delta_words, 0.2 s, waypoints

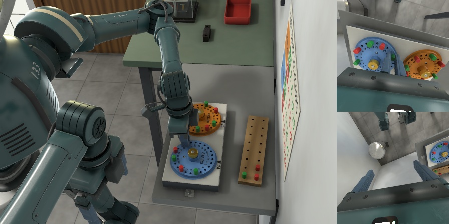R -176 638 403, 0 100 0, 36 0 93, 110. L -30 827 683, 6 100 -1, 18 0 98, 11. Base. Camera 885, -7 72 69, 100 9 0

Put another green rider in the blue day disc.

R right 0 L down 2 tipaway 0 open 15 B500500500
